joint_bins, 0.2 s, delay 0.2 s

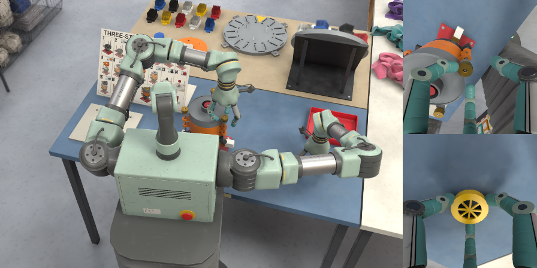R joints 91 81 -112 104 -119 82 -99, 378 -494 817, 1 0 -100, 18 -98 0, 53, tips 0 -35 146, 29 18 145, -29 18 145. L joints 116 -7 -96 91 -94 98 -66, 368 -142 1052, 1 0 -100, -67 -74 0, 52, tips 0 44 148, 25 -14 146, -26 -15 146. Torso joints 341. Base. Camera -788 -188 2211, 67 8 -74, 11 -99 0

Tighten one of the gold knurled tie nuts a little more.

128 129 128 129 127 128 128 68 128 128 128 128 128 128 128 128 128 129 128 129 129 128 128 129 76 128 127 127 128 128 128 128 128 128 128 129 128 128
